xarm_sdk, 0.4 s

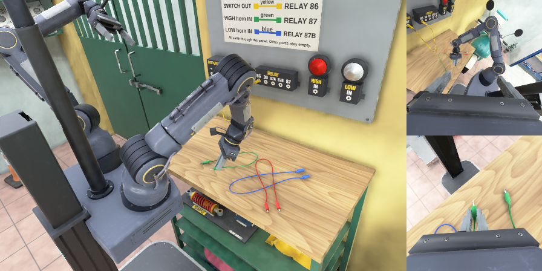R 391 -150 54, -40 30 -87, 60 80 0, 11. L 296 175 566, 3 -82 -58, -85 -32 42, 110. Base. Camera -221 -779 783, 56 63 -54, 68 -72 -13
right.set_servo_cartesian([391.4, -150.3, 54.0, 179.8, -29.9, 143.3])
right.set_gripper_position(84)
left.set_servo_cartesian([296.2, 174.7, 565.9, 144.2, -44.8, -42.3])
left.set_gripper_position(850)
base.move(0.0, 0.0, 0.0)

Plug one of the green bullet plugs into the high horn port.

right.set_servo_cartesian([407.8, -158.9, 95.1, 179.9, -29.9, 125.0])
right.set_gripper_position(0)
left.set_servo_cartesian([296.1, 174.6, 565.9, 144.3, -44.8, -42.4])
